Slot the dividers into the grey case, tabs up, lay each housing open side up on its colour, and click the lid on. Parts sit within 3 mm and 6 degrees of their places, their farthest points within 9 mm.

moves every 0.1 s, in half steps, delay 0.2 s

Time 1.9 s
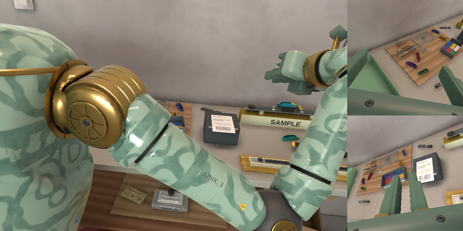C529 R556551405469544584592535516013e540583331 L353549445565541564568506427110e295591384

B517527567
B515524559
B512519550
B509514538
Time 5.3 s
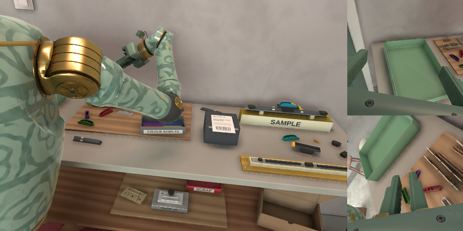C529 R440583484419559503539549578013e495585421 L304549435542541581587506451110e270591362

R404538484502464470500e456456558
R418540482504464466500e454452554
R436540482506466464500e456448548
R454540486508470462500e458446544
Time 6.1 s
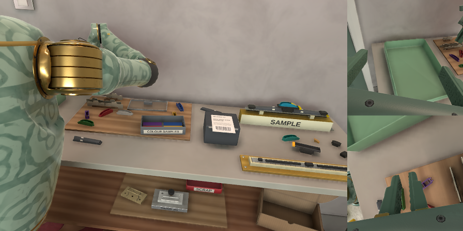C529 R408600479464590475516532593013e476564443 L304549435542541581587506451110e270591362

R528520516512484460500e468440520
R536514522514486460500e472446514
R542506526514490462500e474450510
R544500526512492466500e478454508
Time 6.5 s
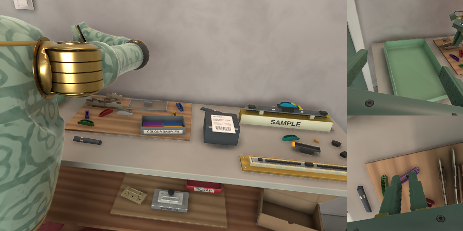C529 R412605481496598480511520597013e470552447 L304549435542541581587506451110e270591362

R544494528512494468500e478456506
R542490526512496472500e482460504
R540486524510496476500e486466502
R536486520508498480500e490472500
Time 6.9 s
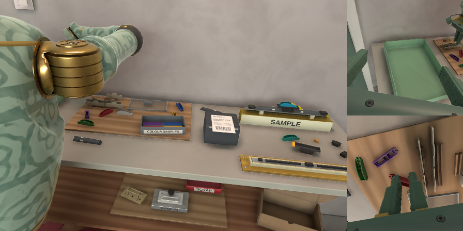C529 R421605487522597490509508599013e465542448 L304549435542541581587506451110e270591362

R528486518508498484500
R520488512506500488500
R514492506504500492500
hold
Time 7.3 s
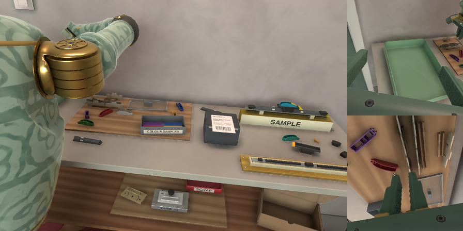C529 R428603491535594496508501600013e463537448 L304549435542541581587506451110e270591362

hold
R500502502
R496516510500502498500
R492530518
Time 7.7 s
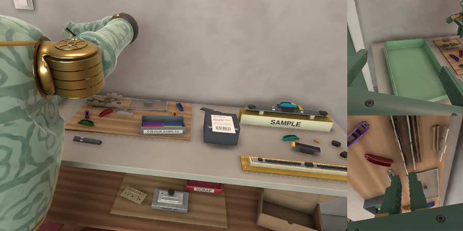C529 R430602492537593497508500600013e463537448 L304549435542541581587506451110e270591362

R490544522500504498500
R492552524
R494546518502502500500
R496532508502502500500
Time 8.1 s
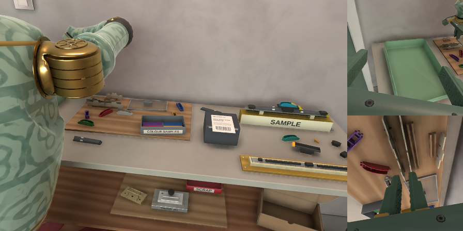C529 R428610496539592496511500599013e456544449 L304549435542541581587506451110e270591362

R498516502
hold
hold
hold
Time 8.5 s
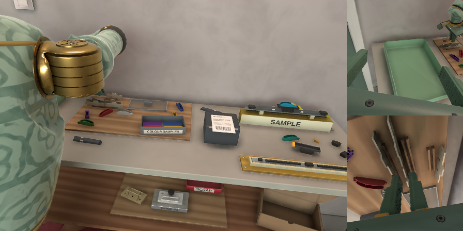C529 R427616498539592495512500599013e453547449 L304549435542541581587506451110e270591362

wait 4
R500496498
hold
hold
R500500500
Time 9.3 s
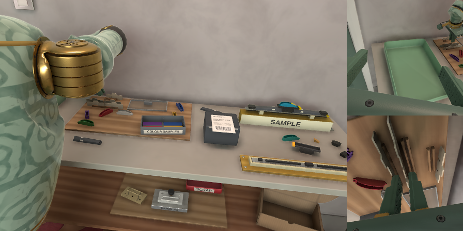C529 R427615498539592496512500599013e454547449 L304549435542541581587506451110e270591362

R504504498
R508510496500502500500
R508514496500502502500
R504516498
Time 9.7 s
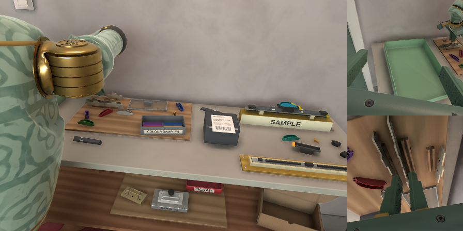C529 R428616498539592496512500599013e454547449 L304549435542541581587506451110e270591362

R502520498
R500528498
R500530498
R500522500
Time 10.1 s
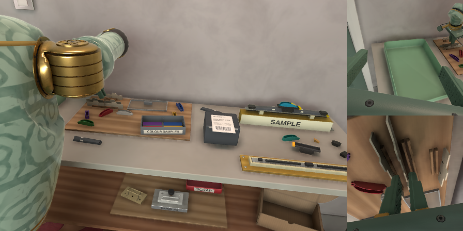C529 R429620497538592495513500599013e454550449 L304549435542541581587506451110e270591362

R500514500
hold
hold
R500498498500500500487
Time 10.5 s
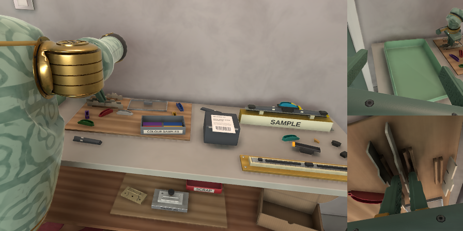C529 R429625497538592495513500599013e454553449 L304549435542541581587506451110e270591362

hold
hold
hold
R500496500
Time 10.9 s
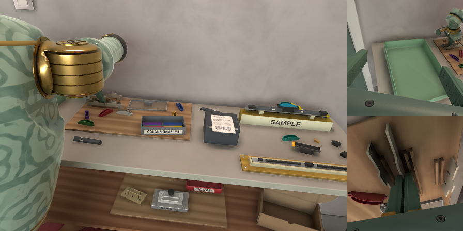C529 R429625497538592495513500599001e454552449 L304549435542541581587506451110e270591362

R500476500
R506452496
R528440480500498500500
R554442462500496500500
R576462446498494500500
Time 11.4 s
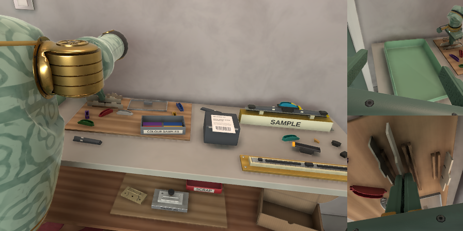C529 R429618497538592496512500599001e459546449 L304549435543541581587506451110e270591362

R588484434498494500500
R592498430498494500500
R594500430498494500500
R594500432498494500500e598496448
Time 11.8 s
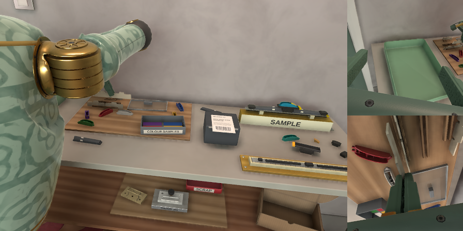C529 R446612485538593499507499600001e483540443 L304549435543541581587506451110e270591362

R592500432498494500500e594498440
R594500430498492498500e590498432
R594500430498492498500
R594500432498494500500
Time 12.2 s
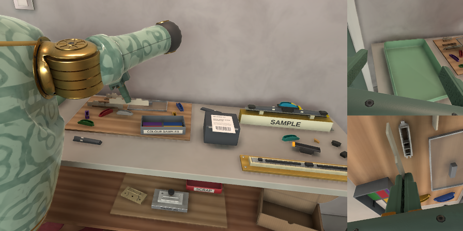C529 R466612471538593500502499600001e504539430 L304549435543541581587506451110e270591362

R592500434498494500500
R588502436498494500500
R578506442500494498500
R558514456500494498500
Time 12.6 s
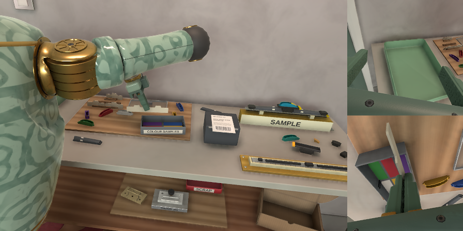C529 R485612457538593502496499600001e520539410 L304549435543541581587506451110e270591362

R536518474
R516512488
hold
hold
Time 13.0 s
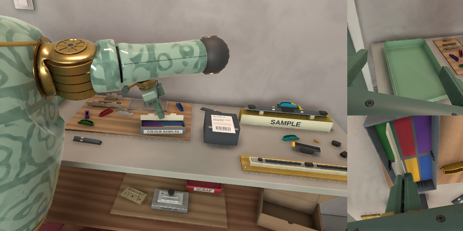C529 R496615449538592503493500600001e525542400 L304549435543541581587506451110e270591362

hold
R500502502
R500504504500502500500
hold
hold
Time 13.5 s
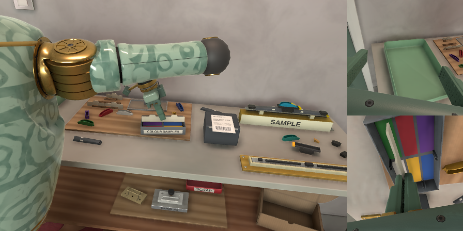C529 R496615449538592503493500600001e525542401 L304549435542541581587506451110e270591362

hold
R500502500
R498508500
R498512500
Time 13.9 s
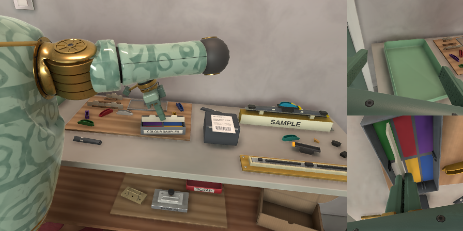C529 R496616449538592503494500600001e525542401 L304549435542541581587506451110e270591362

R500512500
R500514500
R500514500
R498512500
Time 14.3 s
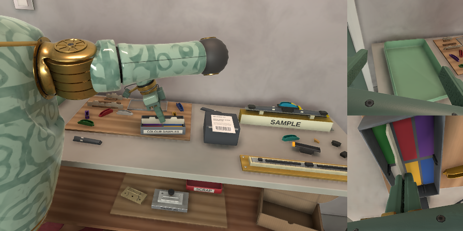C529 R496618449539592503494500600001e524543402 L304549435542541581587506451110e270591362

R498512500
hold
R500504500
hold
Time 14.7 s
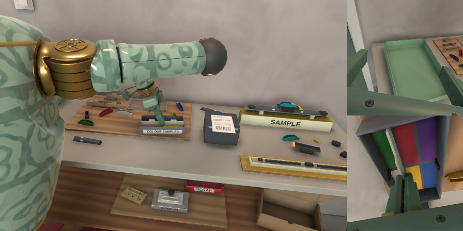C529 R496620449539592502494500600001e524543403 L304549435542541581587506451110e270591362

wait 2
R502512500
R502522498
R502524498
R502518498
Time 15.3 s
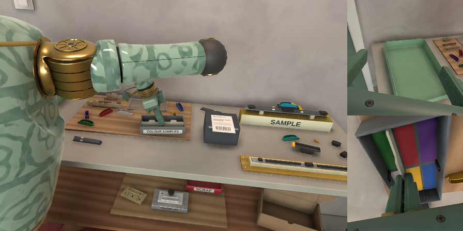C529 R496622449539592503494500600001e524544403 L304549435542541581587506451110e270591362

R500514498500500500500
R500516498
R502518498
hold
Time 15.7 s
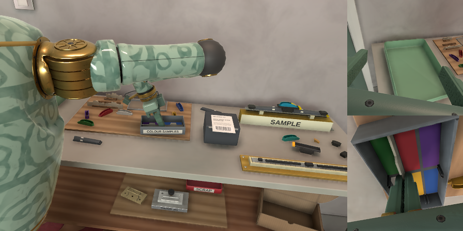C529 R496624449539592503494499600001e524544404 L304549435543541581587506451110e270591362

hold
R504510498
R504506498
R502502498
R502502498500500500510
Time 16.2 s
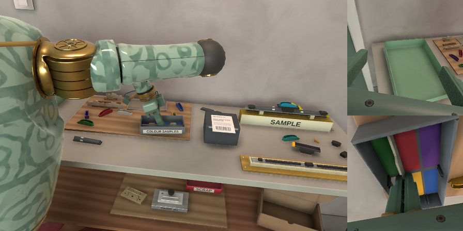C529 R496624450539592503494499600001e524544404 L304549435542541581587506451110e270591362

R502502498500500500508
hold
hold
R500494500
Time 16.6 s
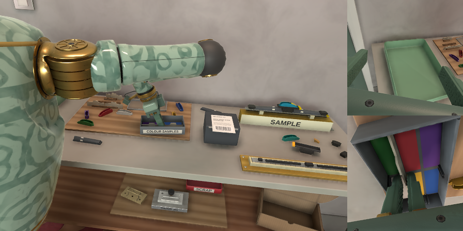C529 R496624449539592503494499600009e524544404 L304549435542541581587506451110e270591362

R500476500
R496456502
R476444516
R450446532500502500504
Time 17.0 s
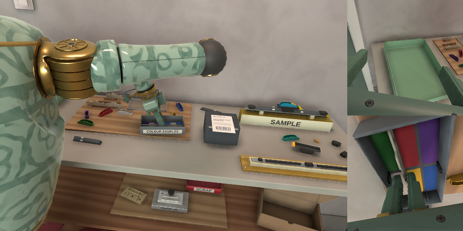C529 R496619450539592503494499600009e524543402 L304549435542541581587506451110e270591362

R428464546500504498500
R416484554500506500500
R410496558500506500500
R410500558500506500500
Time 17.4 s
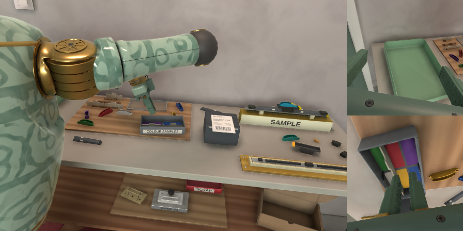C529 R482611459539592502497499600013e516539417 L304549435542541581587506451110e270591362

R410500558500506502500
R410500556500504502500
R410500558502504502500
R410502558502504500500
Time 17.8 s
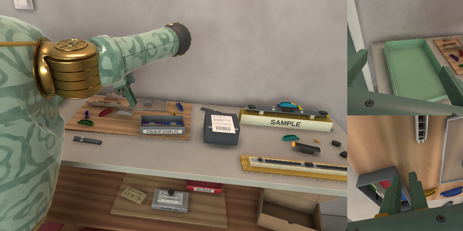C529 R462611471539592499501500600013e499540434 L304549435542541581587506451110e270591362

R410500560502506500500
R412500558502506502500
R416504554502504502500
R426510548502502502500
